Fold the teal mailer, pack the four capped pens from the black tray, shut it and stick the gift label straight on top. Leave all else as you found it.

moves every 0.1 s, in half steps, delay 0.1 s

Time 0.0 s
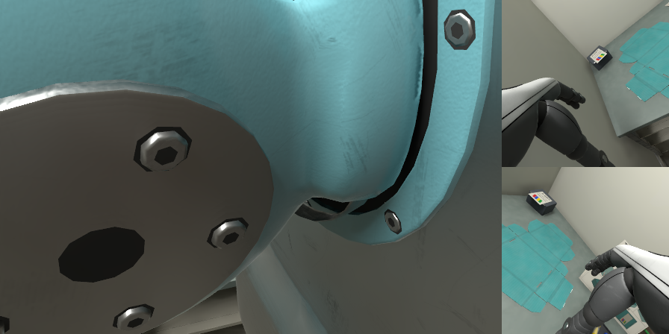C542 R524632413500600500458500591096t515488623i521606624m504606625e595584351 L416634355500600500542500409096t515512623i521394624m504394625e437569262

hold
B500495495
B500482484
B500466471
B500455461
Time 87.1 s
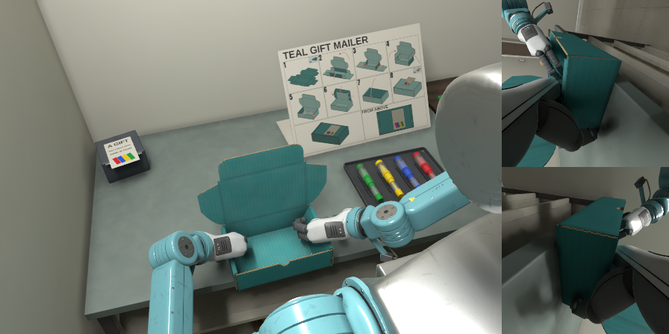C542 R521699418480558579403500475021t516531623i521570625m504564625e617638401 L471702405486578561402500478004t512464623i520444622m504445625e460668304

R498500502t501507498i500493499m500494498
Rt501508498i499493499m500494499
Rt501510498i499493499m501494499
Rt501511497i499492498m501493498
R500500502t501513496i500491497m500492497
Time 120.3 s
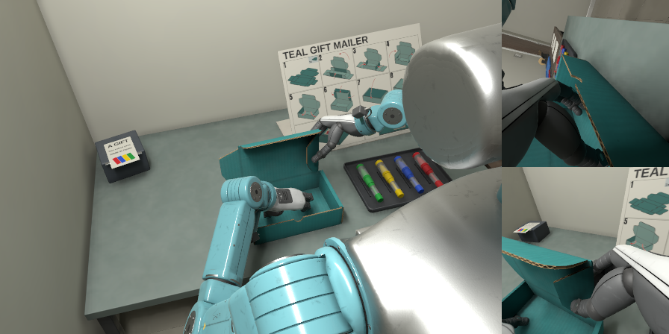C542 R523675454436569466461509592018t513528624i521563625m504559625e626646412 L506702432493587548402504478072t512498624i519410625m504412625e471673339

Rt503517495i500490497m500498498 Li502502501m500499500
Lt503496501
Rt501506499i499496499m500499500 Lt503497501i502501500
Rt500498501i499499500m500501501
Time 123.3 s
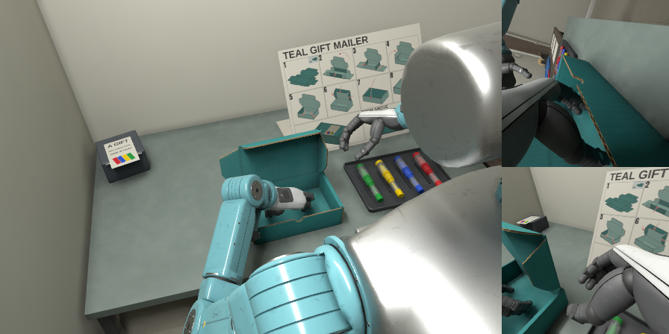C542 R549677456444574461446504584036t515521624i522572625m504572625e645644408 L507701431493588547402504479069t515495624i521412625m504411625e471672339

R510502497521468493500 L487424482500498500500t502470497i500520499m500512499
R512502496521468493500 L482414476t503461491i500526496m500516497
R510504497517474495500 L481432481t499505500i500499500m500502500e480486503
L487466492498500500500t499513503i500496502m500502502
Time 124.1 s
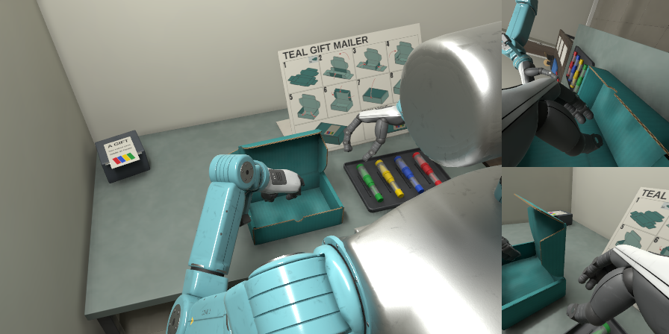C542 R552677455457582462428494569036t515521624i522572625m504572625e644643409 L503684427493588546403503478022t515472625i521436626m504434626e465669340

Lt500497499i500504499m500502499
Lt501484495i500513496m500504498
R502502500504494499500 L494494499496496499500t500498500i500501500m500503500
R504502499510486497500 L485486496491490495500t500495499i500503499m500503499
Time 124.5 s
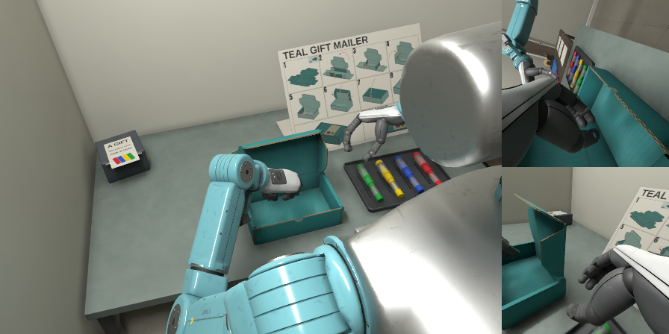C542 R552678455458582462427494568036t515521624i522572625m504572625e644643409 L502684427492589545403503477006t516462622i521444624m504439625e465669340

R506502499514482496500 L481482495489488492500t499507502i500494502m500500501
R506502499514480496500 L479482493487488492500t500504502i500496501
R508502497515476494500 L469484493482484491500t500504501
R510504497519472493500 L455488495476478488500
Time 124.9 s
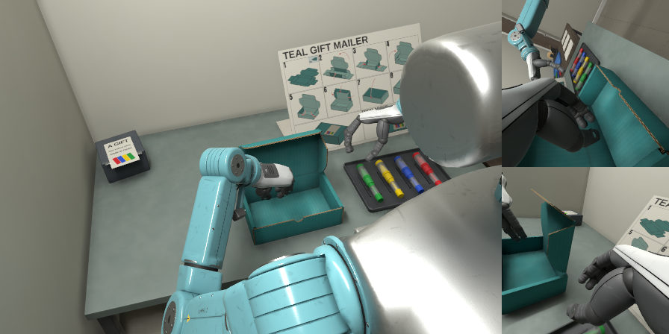C542 R554678455466587465418490556036t515521624i522572625m504572625e642642410 L498680425494593535406507467014t515468625i521439626m504439626e463667342

R510506497521470493500 L443492495474476486500
R510506497521468493500 L441492495473476484500
R510504497521468493500 L443492495473476484500
R509504495521468495500 L441492495474474486500
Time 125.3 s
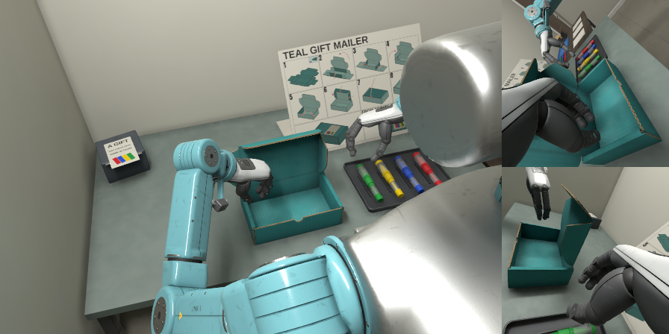C542 R556679454478594473407487534036t515521624i522572625m504572625e641641411 L486678423501599516414509449014t515468624i521439626m504439626e459663343

R509506495521470495500 L440494493474474486500
R508508497521470493500 L440494493474476486500
R508508497521468493500 L441494495474476486500
R507508495521468493500 L443494497474476486500
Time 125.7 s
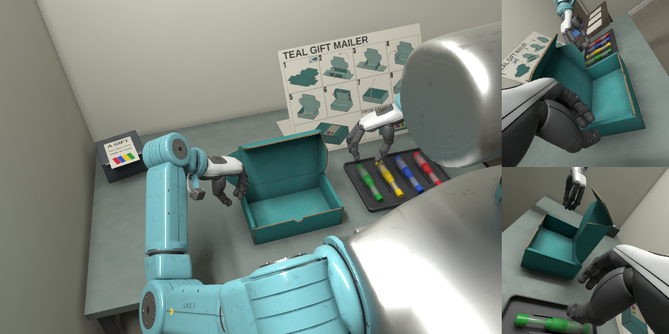C542 R558681454487598485401488510036t515521624i522572625m504572625e639640412 L473677421511599497426506433014t515468624i521439626m504439626e455659344

R507510495521470493500 L447496500474476486500
R507514495521470493500 L453498507476476486500
R509534495521468493500 L464500516479474483500
R509554495521470495500 L475502522487470482500
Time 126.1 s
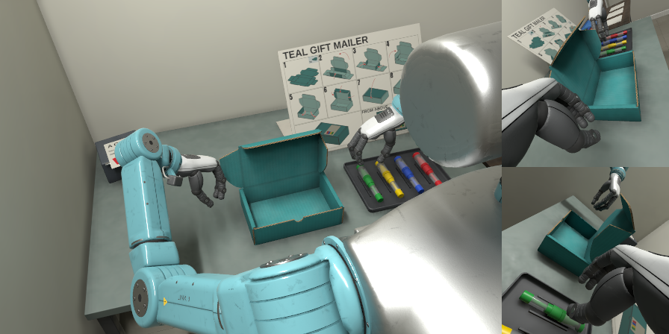C542 R560685453494600498401494485036t515521624i522572625m504572625e638641412 L464676422524595483440501420014t515468624i521439626m504439626e453654348

R508546497516480496500 L484502529491468481500
L489502534493468479500
L494504537493470479500
R500500500 L496508537493470479500
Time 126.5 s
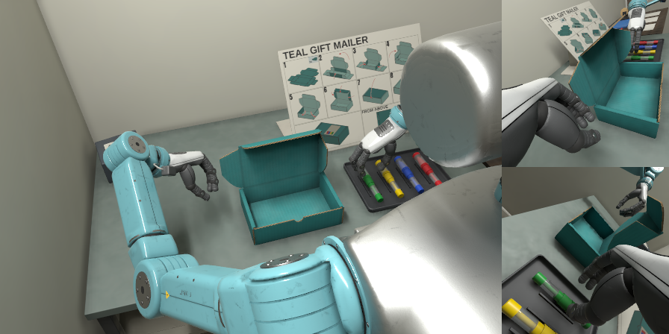C542 R561691453495600505403497476036t515521624i522572625m504572625e638642411 L462677429543589485460503408014t515468624i521439626m504439626e455653352

L496506539493468479500
L496506539491468479500
L496506539491468479500
L496506539493468479500
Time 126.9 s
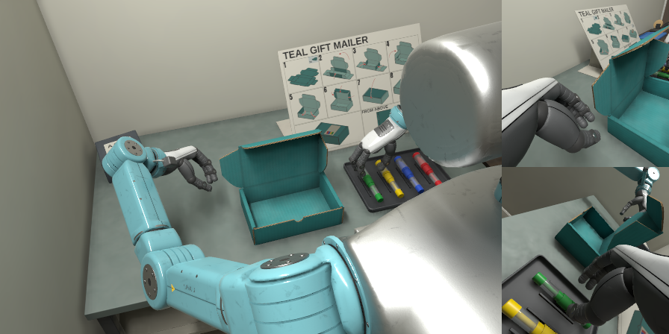C542 R561691453495600505403497476036t515521624i522572625m504572625e638642411 L462677437559580491482502402014t515468624i521439626m504439626e457652355

L496506537493468479500
L497506535493470479500
L498504525496480484500
hold
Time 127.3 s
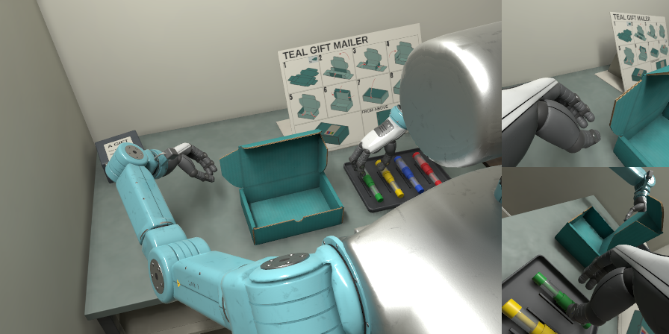C542 R561691453495600504403497476036t515521624i522572625m504572625e638642411 L461678444571570500502498400014t515468624i521439626m504439626e460652358

L500500502500498500500
hold
hold
hold
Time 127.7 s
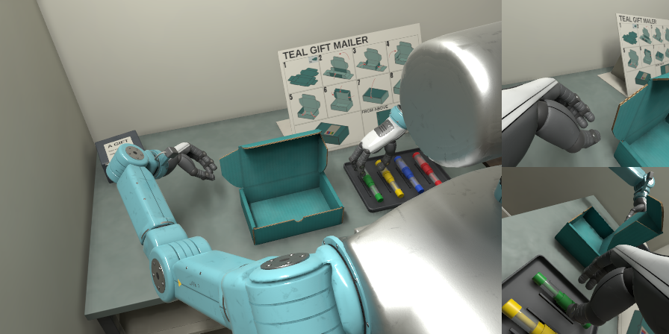C542 R561691453495600504403497476036t515521624i522572625m504572625e638642411 L462678445571570501503498400014t515468624i521439626m504439626e460652358

hold
R502498498
hold
R502500498
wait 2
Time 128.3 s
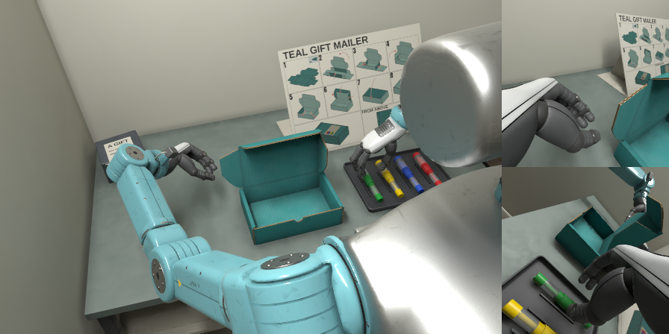C542 R562691453495600504403497476036t515521624i522572625m504572625e638642411 L462678445571570501503498400014t515468624i521439626m504439626e460652358

R498526502e494502501
R496550503
R496552503
R498540500
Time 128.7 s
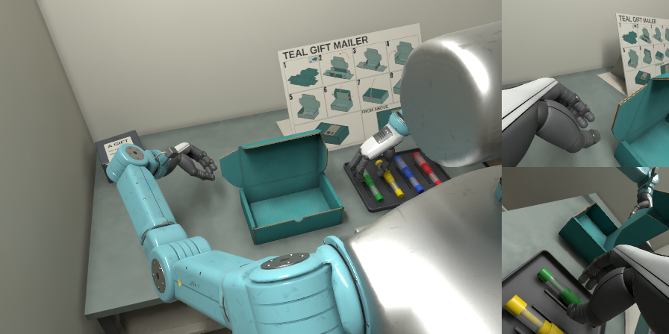C542 R561698453495600504403497476036t515521624i522572625m504572625e636644411 L461678445571570501503498400014t515468624i521439626m504439626e460652358

R500522500 L500500500
hold
hold
Rt500503500i500498500m500497500
Rt500505500i500495500m500495500
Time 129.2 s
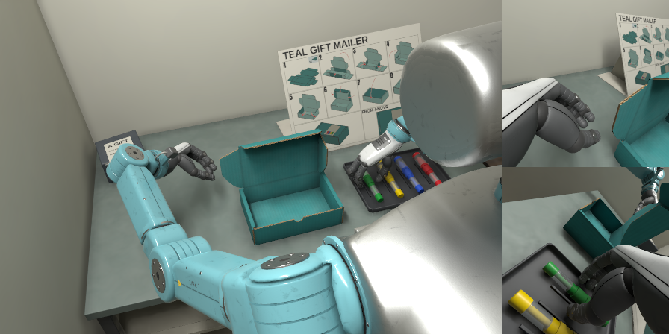C542 R561701453495600504403497476036t515521624i522572625m504572625e636646410 L461678445571570501503498400014t515468624i521439626m504439626e460652358

Rt500505500m500495500
Rt500504500i500495500m500495500
Rt500504500i500495500m500495500
Rt500504500i500495500m500495500
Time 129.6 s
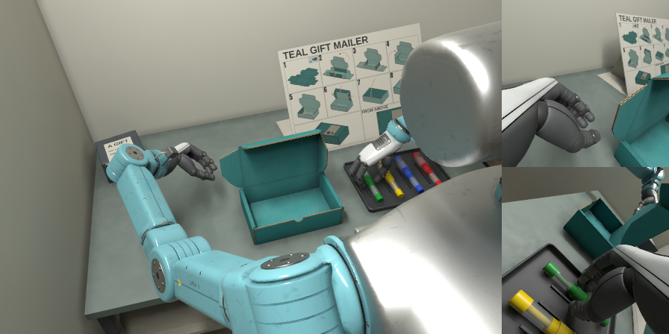C542 R561701453495600504403497476024t515527624i522566625m504566625e636646410 L461678445571570501503498400014t515468624i521439626m504439626e460652358

Rt500504500i500495500m500495500
Rt500504500i500495500m500495500
Rt500501500i500499500m500499500
Rt500507498i499496499m500499499
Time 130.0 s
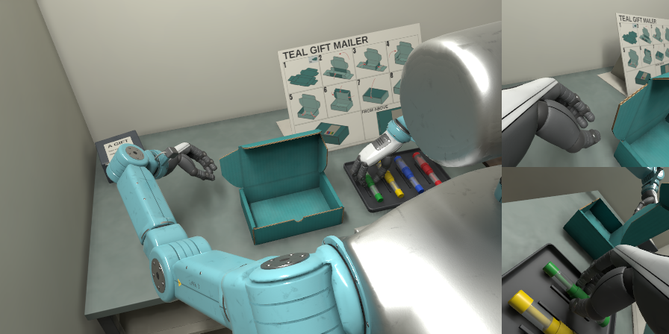C542 R561701453495600504403497476018t515529625i522561626m504561626e636646410 L461678445571570501503498400014t515468624i521439626m504439626e460652358

Rt501514496i499492497m500497498
Rt501518494i499489496m500495497
Rt501516495
Rt501517495i499488496m501494498
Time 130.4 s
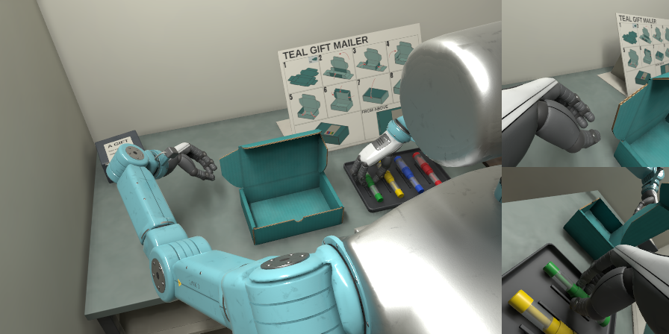C542 R561701453495600504403497476015t515531624i521561625m504561625e636646410 L461678445571570501503498400014t515468624i521439626m504439626e460652358

hold
hold
R500466500498508502500
R500434498499518504500
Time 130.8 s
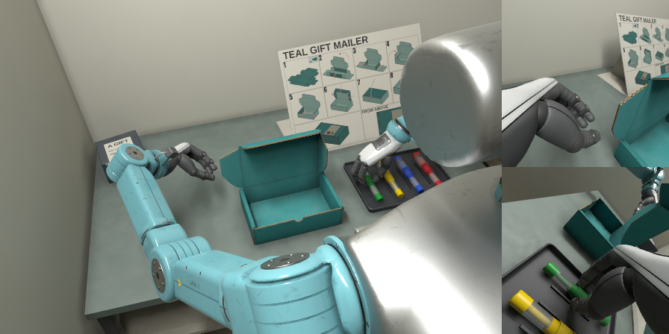C542 R561699453495600504402496478015t515531624i521561625m505561625e637645410 L461678445571570501503498400014t515468624i521439626m504439626e460652358

R495422493499526504500
R487432484497530505500
R483452480496534503500
R481474479494536503500
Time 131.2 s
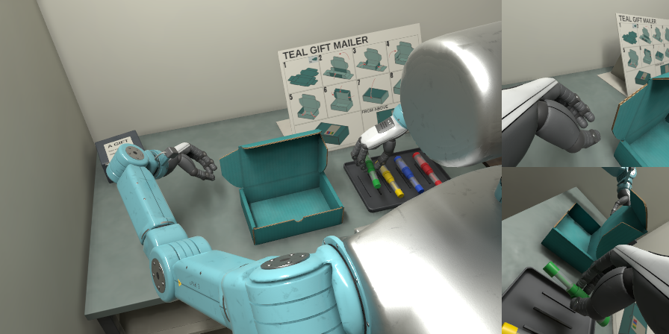C542 R559685451493600504400493500015t515531624i521561625m505561625e644641410 L461678445571570501503498400014t515468624i521439626m504439626e460652358

R478486475494536503500
R475492471495538505500
R473494470497538505500e507504495
R473498468496538503500
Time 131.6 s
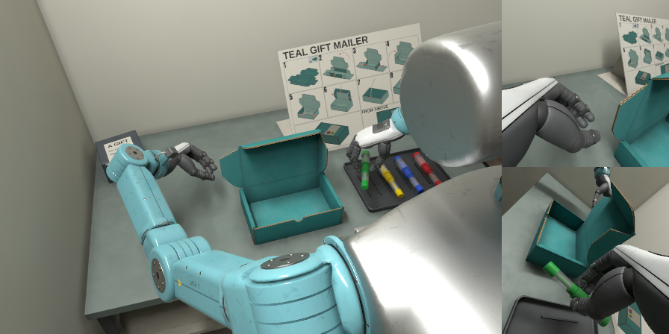C542 R554683445492600503404491527015t515531624i521561625m505561625e646642408 L461678445571570501503498400014t515468624i521439626m504439626e460652358

R471498466494538503500
R470498464495538505500
R471498466495538505500
R471498468496538503500
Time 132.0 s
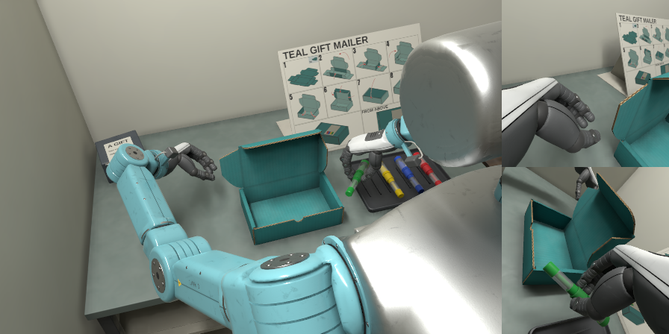C542 R548682437490599502415490552015t515531624i521561625m505561625e643647407 L462678445571570501503498400014t515468624i521439626m504439626e460652358

R469498470496538503500
R469498470496538503500
R468498475494538503500
R462498477494538503500
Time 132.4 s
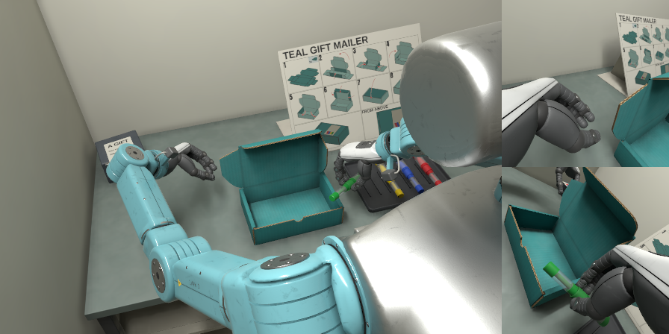C542 R541682431489599502433491574015t515531624i521561625m505561625e634653406 L462678445571570501503498400014t515468624i521439626m504439626e460652358

R440496481492536503500
R420498482488536502500e393512502
R405498488486534500500e379500500
R401500499488532500500e375492493
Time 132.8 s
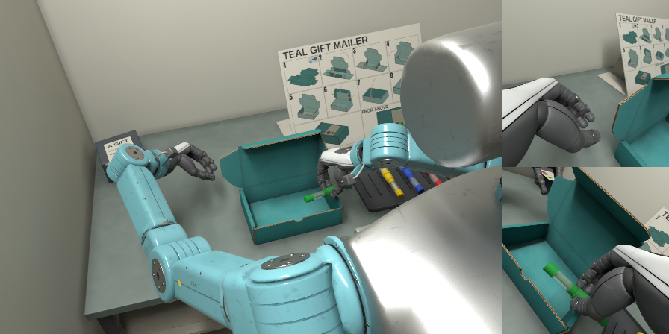C542 R526681428487599497455497589015t515531624i521561625m505561625e614656405 L461678445571570501503498400014t515468624i521439626m504439626e460652358

R412510505490530502500e395492486
R431522513494524503500
R457540521503514504500
R476556526511504504500
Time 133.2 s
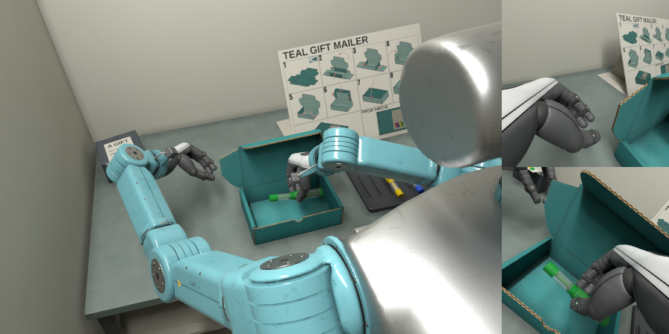C542 R511686430485599495471501596015t515531624i521561625m505561625e596655402 L461678445571570501503498400014t515468624i521439626m504439626e460652358

R489562524515500506500
R495556519513500504500
R500546512507500503500
R499532506504498501500
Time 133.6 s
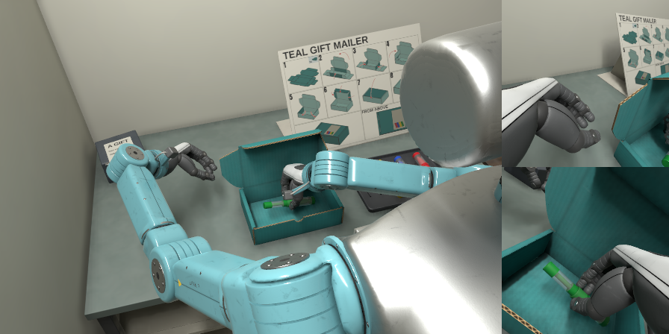C542 R509697434483598503471492596015t515531624i521561625m505561625e597659399 L461678445571570501503498400014t515468624i521439626m504439626e460652358

R499522508510498502500
R498514510515500506500t502513496i500492497m500495498
R499506508511502504500t501504499i500497499m500499500
R500502502504500501500t500499500i500501500m500501500
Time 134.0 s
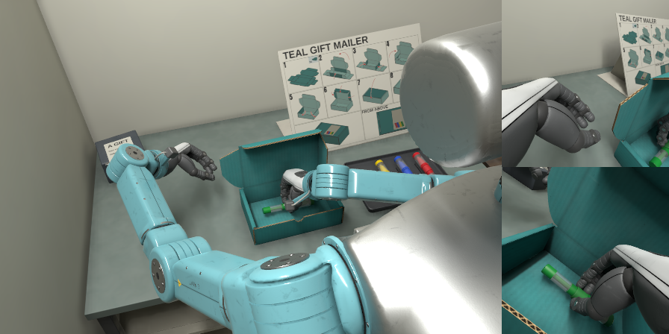C542 R508700436480598510472484595016t516530624i521561625m504561625e598660398 L461678445571570501503498400014t515468624i521439626m504439626e460652358

Rt499499500i500501500m500502500
Rt499499500i500502500m500502500
R500500500t500498500i500502500m500503500
Rt500496500i500503500m500504500
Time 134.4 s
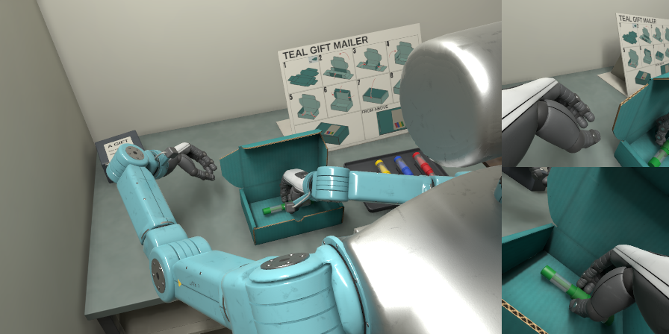C542 R508700436480597511471484594021t515528625i521564626m504564625e598661398 L461678445571570501503498400014t515468624i521439626m504439626e460652358

Rt500498500i500504500
hold
Rm500501500
hold
hold
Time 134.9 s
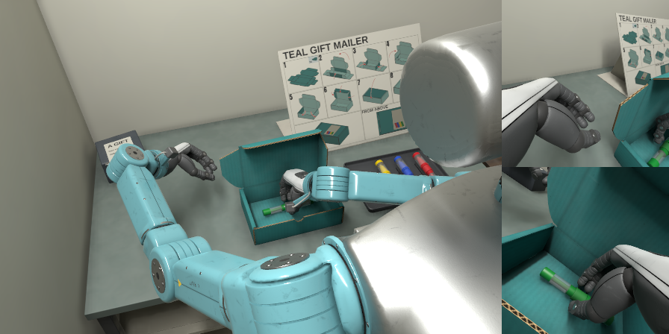C542 R508700436480597511471484594026t515526624i521568626m504567625e598661398 L461678445571570501503498400014t515468624i521439626m504439626e460652358

R500478500e502490510
R502456498e500484516
R508444485493498497500e503482518
R514444470485496494500
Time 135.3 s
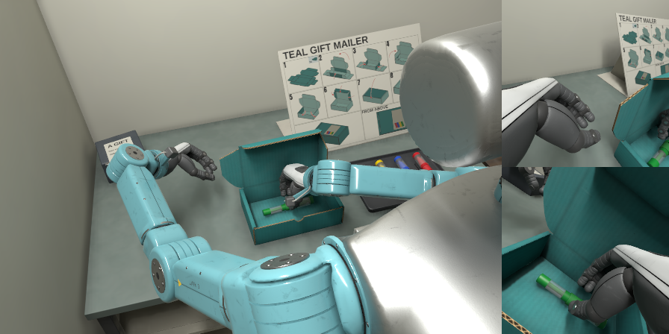C542 R509693435481598509471486595026t515526624i521568626m504567625e599658400 L461678445571570501503498400014t515468624i521439626m504439626e460652358

R525442462481494493500
R537446462481492493500
R561464474491482493500
R581482490503474495500
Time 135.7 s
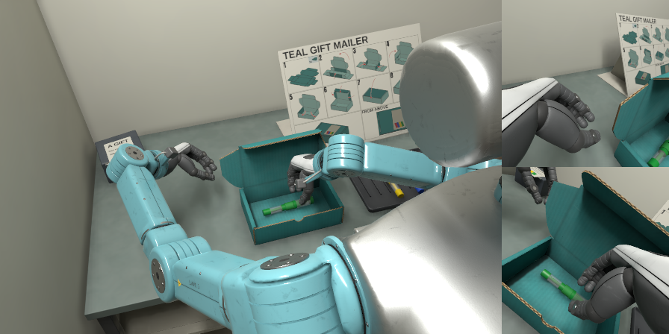C542 R517682427485599497463497593026t515526624i521568626m504567625e604656403 L461678445571570501503498400014t515468624i521439626m504439626e460652358

R597494499510468497500e614498515
R598498507510466497500t500498500i500502500m500503500e621490512
R587498515510466497500t500495500i500505500m500505500e612482507
R574498521508466497500
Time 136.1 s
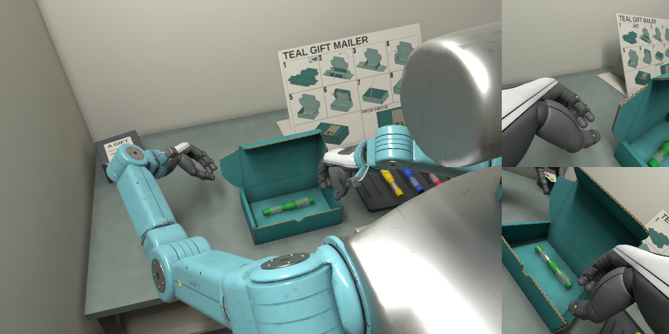C542 R537681429488599501442492581031t515524625i521570626m504570625e628655406 L462678445571570501503498400014t515468624i521439626m504439626e460652358

R561500527506464497500
R551500531503462495500
R546500533503462495500
R544500536504464497500
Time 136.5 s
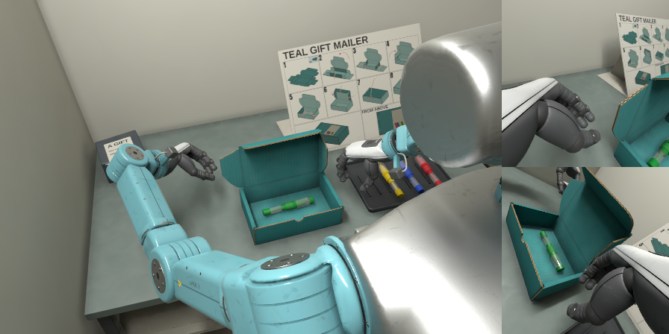C542 R549681435490599502422491562036t515521625i521573626m504572625e643648406 L461678445571570501503498400014t515468624i521439626m504439626e460652358

R544500536504464497500
R546500537504462497500
R546500537504462497500
R544500536504464497500
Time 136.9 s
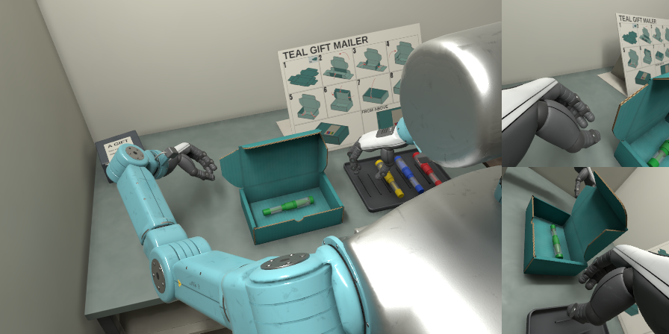C542 R558681443491600502408491539036t515521625i521573626m504572625e651641406 L461678445571570501503498400014t515468624i521439626m504439626e460652358

R544498536503464495500
R544500536503462495500
R544500536504462497500
R542504534504462497500
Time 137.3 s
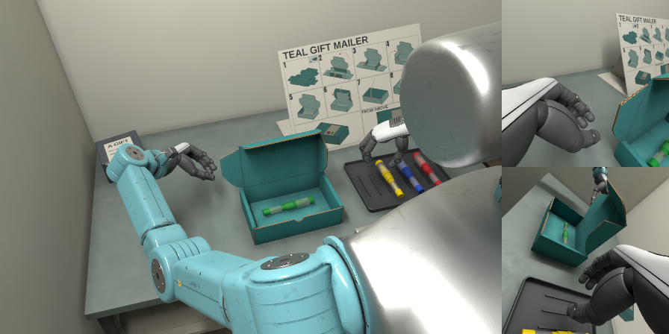C542 R567681450493600503401492513036t515521625i521573626m504572625e653638407 L461678445571570501503498400014t515468624i521439626m504439626e460652358

R535510527506464497500
R526518522506466497500
R519538515503466495500
R512552510503466493500
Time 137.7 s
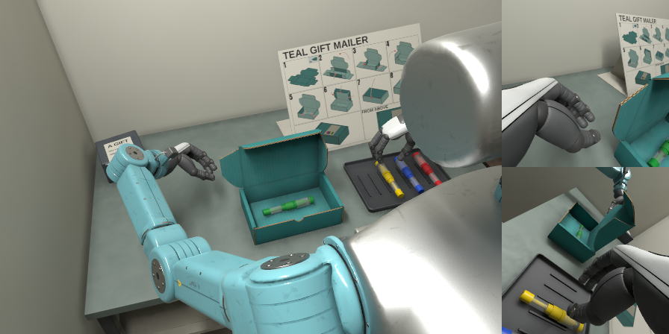C542 R574685456494600504401494488036t515521625i521573626m504572625e649638409 L462678445571570501503498400014t515468624i521439626m504439626e460652358

R505540503501478496500
R502516500502492498500
hold
hold
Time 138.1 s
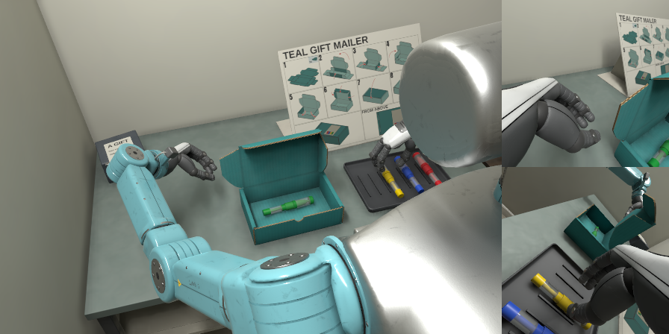C542 R574691456495600504403497478036t515521625i521573626m504572625e646640410 L462678445571570501503498400014t515468624i521439626m504439626e460652358

hold
R500526500500502500500e500502498
R502550500500504500500
R502552500500504500500
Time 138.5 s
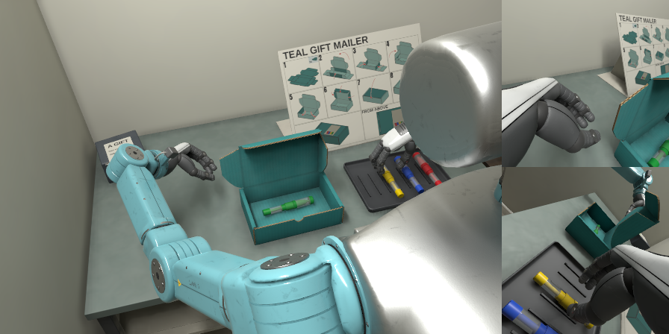C542 R575696456496600504402497479036t515521625i521573626m504572625e646641409 L461678445571570501503498400014t515468624i521439626m504439626e460652358

R502540500
R500522500
hold
hold
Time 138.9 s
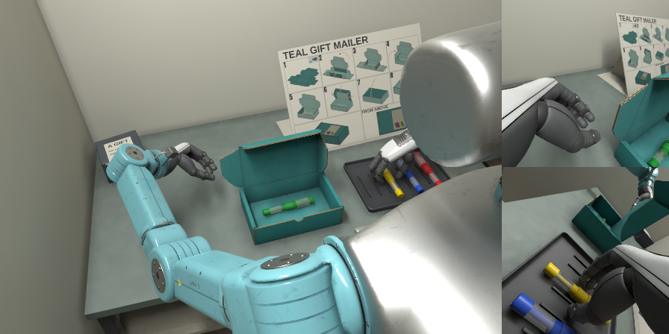C542 R575701456496600504402497480036t515521625i521573626m504572625e645643408 L461678445571570501503498400014t515468624i521439626m504439626e460652358

Rt500504500i500496500m500497500
Rt500507500i500494500m500495500
Ri500494500m500495500
Rt500505500i500494500m500495500
Rt500505500i500494500m500495500
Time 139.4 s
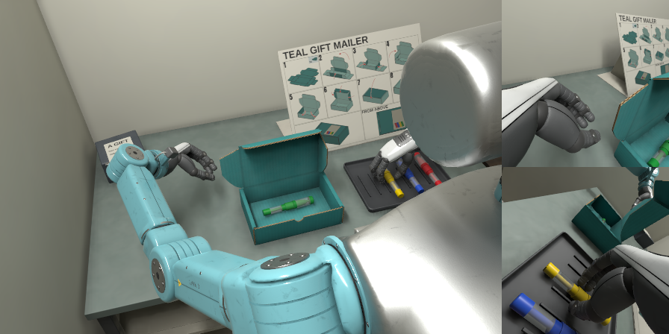C542 R575701456496600504402497480025t515528625i521567626m504567625e645643408 L461678445571570501503498400014t515468624i521439626m504439626e460652358

Ri500494500m500495500
Rt500505500i500494500m500495500
Rt500500499i500499500m500495500
Rt501507498i500495498m500499499
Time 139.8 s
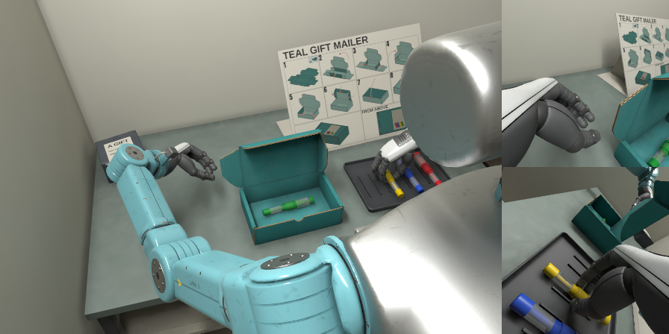C542 R575701456496600505402497480018t515529625i521561626m504562626e645643409 L461678445571570501503498400014t515468624i521439626m504439626e460652358

Rt501515496i500491497m500498498
Rt502520494i500488496m500496498
Rm500495498
Ri499487496m500494498
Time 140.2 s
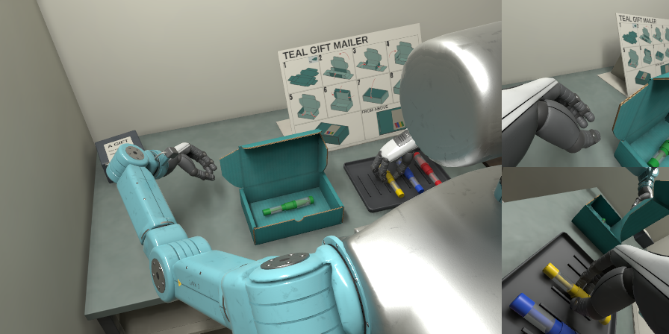C542 R575701456496600505402497480016t515531624i522561626m504562625e645643409 L461678445571570501503498400014t515468624i521439626m504439626e460652358

hold
hold
R500468500498510502500
R500434500498518502500
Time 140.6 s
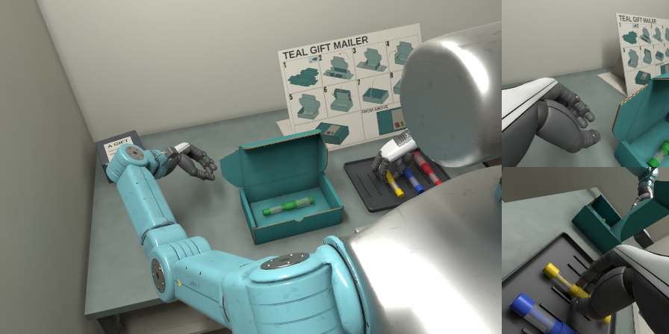C542 R575701456496600504402496481015t515531624i521561626m504562625e646643408 L461678445571570501503498400014t515468624i521439626m504439626e460652358

R493420495499524504500
R484430486497528505500
R475452480496532503500
R468470477496536503500
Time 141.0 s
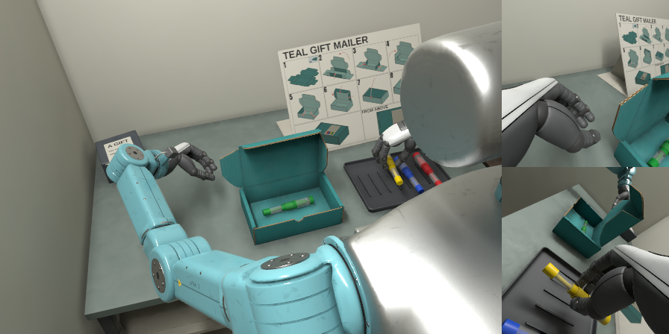C542 R572685454494600504400494499015t515531624i521561626m504562625e652638407 L461678445571570501503498400014t515468624i521439626m504439626e460652358

R461484470495538505500
R456494464495538505500
R454498463495536505500
R452498461495536505500e488508502
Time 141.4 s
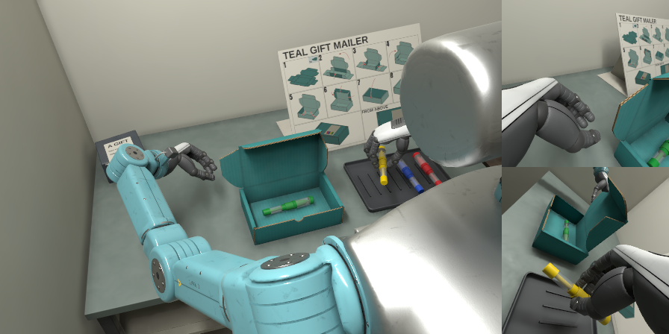C542 R564683447492600503404492526015t515531624i521561626m504562625e653639406 L462678445571570501503498400014t515468624i521439626m504439626e460652358

R452498461496538503500
R452498463496538503500
R452498463495538505500
R452498463495538505500
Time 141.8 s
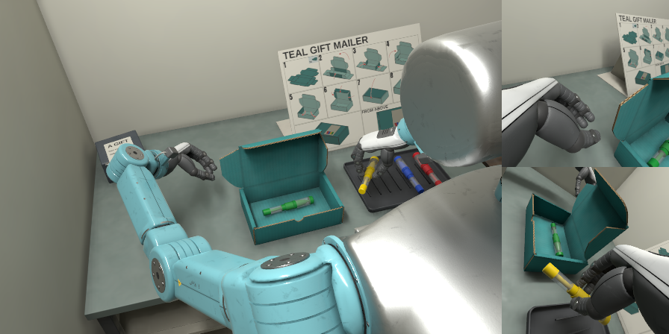C542 R554682439491600502414491551015t515531624i521561626m504562625e648643407 L461678445571570501503498400014t515468624i521439626m504439626e460652358

R452496465497538505500
R450498467496538503500
R447498470496538503500
R441498475494538503500
